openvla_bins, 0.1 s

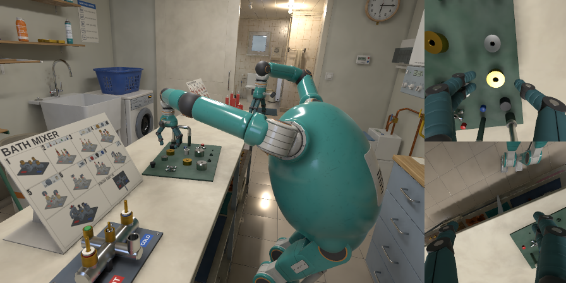R 236 -135 1347, -4 94 34, -58 25 -78, 126, tips 0 -75 146, 12 74 147, -12 74 147. L -209 11 1274, -2 95 32, -94 -13 33, 67, tips 0 42 145, 12 -41 147, -12 -41 147. Base. Camera 501, 5 -94 -33

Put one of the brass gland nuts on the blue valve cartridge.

128 128 128 128 128 128 255 128 128 128 128 128 128 128 128 128 128 129 131 128 129 128 135 128 128 128 128 128 128 128 128 128 128 128 128
